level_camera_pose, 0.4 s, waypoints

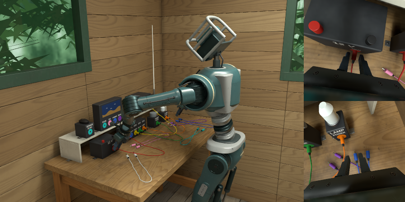R 189 671 2077, -42 86 28, 55 0 83, 27. L -233 697 1537, -42 87 26, 53 0 85, 27. Base. Camera 1559, -1 26 97, 100 3 0
R547668769458586528555500583027 L442674634458587526553500585027 B500500500

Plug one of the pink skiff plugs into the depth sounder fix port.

R548665768 L443673633458587527553500585027
